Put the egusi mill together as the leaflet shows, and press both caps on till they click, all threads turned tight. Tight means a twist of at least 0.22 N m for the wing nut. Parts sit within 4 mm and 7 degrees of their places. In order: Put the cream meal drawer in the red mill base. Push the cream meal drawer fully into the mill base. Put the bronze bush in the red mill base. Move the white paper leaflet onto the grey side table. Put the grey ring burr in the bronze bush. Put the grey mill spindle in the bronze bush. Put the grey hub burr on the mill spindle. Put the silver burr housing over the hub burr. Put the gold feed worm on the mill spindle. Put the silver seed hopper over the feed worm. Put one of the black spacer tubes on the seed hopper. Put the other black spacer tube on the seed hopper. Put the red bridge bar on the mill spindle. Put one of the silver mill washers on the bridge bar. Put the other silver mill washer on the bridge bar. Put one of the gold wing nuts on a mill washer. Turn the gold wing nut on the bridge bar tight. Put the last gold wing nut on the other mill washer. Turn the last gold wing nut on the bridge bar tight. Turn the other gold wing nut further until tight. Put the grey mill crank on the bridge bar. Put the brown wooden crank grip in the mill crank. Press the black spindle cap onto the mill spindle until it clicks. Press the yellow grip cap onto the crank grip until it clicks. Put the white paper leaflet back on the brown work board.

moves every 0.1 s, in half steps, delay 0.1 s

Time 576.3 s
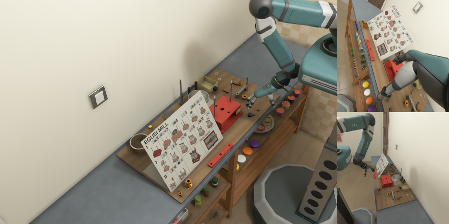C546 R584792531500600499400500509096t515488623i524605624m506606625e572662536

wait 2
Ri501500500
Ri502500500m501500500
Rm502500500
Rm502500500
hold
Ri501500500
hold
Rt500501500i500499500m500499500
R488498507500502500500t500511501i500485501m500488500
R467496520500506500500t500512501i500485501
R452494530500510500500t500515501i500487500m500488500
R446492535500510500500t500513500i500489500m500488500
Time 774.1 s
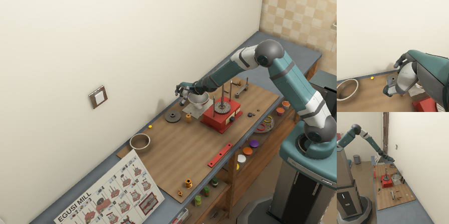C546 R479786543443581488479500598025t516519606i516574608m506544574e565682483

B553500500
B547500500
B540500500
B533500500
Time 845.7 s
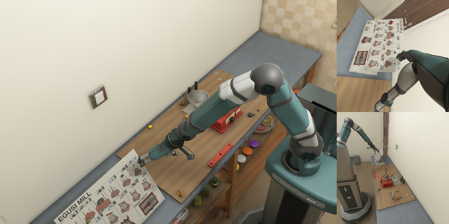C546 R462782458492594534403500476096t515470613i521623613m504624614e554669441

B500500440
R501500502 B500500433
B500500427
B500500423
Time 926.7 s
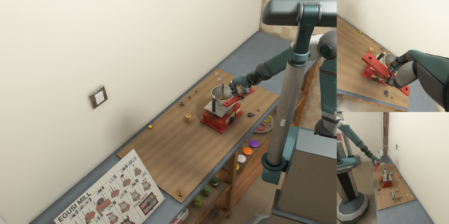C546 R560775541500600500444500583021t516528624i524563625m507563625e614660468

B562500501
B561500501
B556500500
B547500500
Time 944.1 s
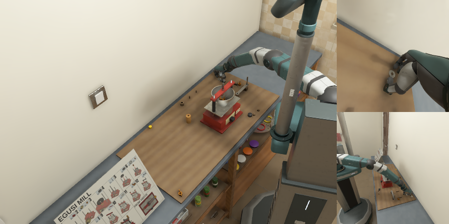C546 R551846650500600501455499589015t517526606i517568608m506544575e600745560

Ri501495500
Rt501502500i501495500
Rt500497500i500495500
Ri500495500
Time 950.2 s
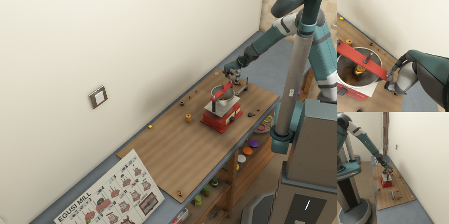C546 R556789581506600494437508577008t517528607i518559608m506544565e612669517

R502506501497500497500
R502508501497500497500
R502508501
R502510501498498499500
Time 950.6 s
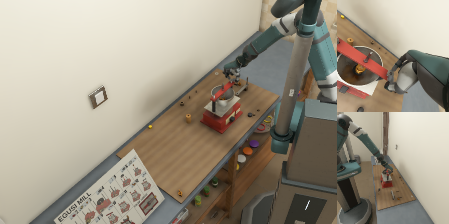C546 R556790581508599492437511577008t517528607i518559608m506544565e611670519

R502510501
R499510502500500500500
R500510500
R500510500
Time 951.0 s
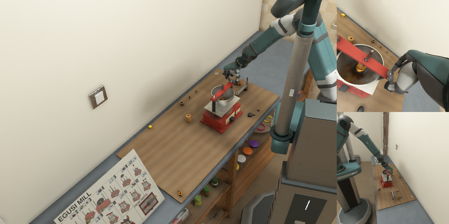C546 R556792581508599492436511576009t518528607i518559608m506544565e610671520

hold
hold
hold
Rt499501499i500498499
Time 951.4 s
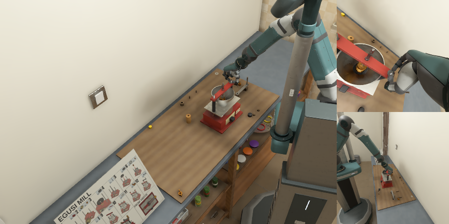C546 R556793581508599492436511576009t518528607i518559607m506544565e610671520

Rt501500500i500499500
Rt500498500i500502500
Rt500495501i500505500
Rt499492500i499512500m500500502
Rt499497499m500499505
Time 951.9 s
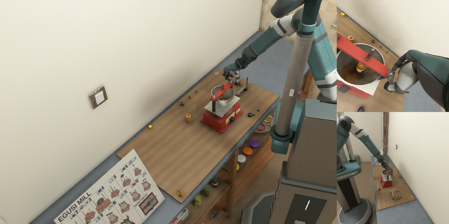C546 R556793581508599492437511576013t518525607i518562607m506544565e610671520

Ri499506500m500500506
Rm500500506
Rt500501500m500500504
Rm500500503
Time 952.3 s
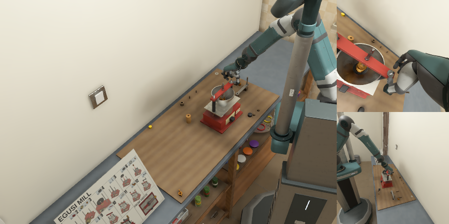C546 R556793581508599492436511576019t517523606i517570607m506544572e610671520

hold
hold
R502480501
R503464505
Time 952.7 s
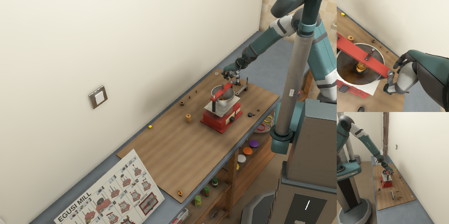C546 R556790581508599492437511576019t517523606i517570607m506544574e610671519

R515474520500506500500
R525500539502510501500
R539524563503516503500
R555538585505520504500
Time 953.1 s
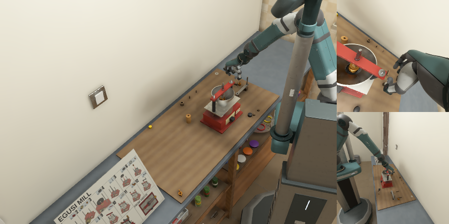C546 R562792591506600493443510582019t517523606i517570607m506544574e612671522

R566548600505524504500
R573552607506524505500
R574554612507524503500
R576552610507524503500
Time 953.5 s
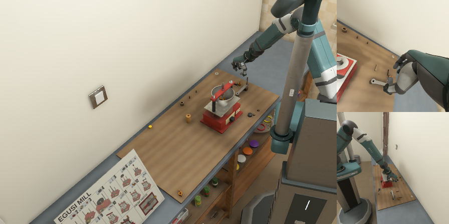C546 R574801611503600495456506590019t517523606i517570607m506544574e614681536

R572548605507522503500
R564544593507518503500
R550534571506512502500
R537524550504508501500
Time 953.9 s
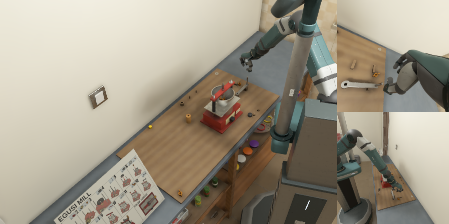C546 R587810630500600498469502595019t517523606i517570607m506544574e618691548

R520512526
hold
hold
R503498500
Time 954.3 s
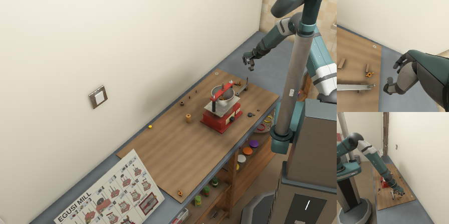C546 R589812633500600500470500595019t517523606i517570607m506544574e618694550

hold
hold
B500500497
B500500486
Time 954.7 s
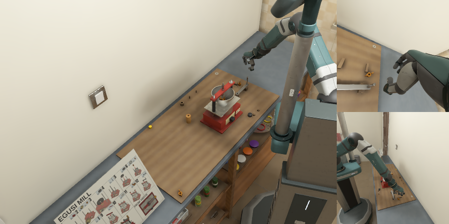C546 R590812633500600500471500596019t517523606i517570607m506544574e619694550

B500500469
R504500501 B500500453
R504500501500502500500 B500500441
B500500433
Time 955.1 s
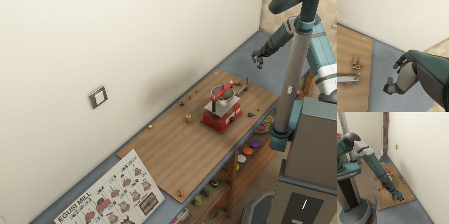C546 R611812637500600500483500599019t517523606i517570607m506544574e629694552

R500500500 B500500429
B500500428
B500500432
B500500439
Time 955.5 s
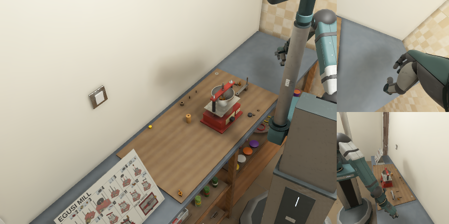C546 R650812639500600500506500600019t517523606i517570607m506544574e646694551

B500500451
B500500464
R498500499500500500500 B500500480
B504500494
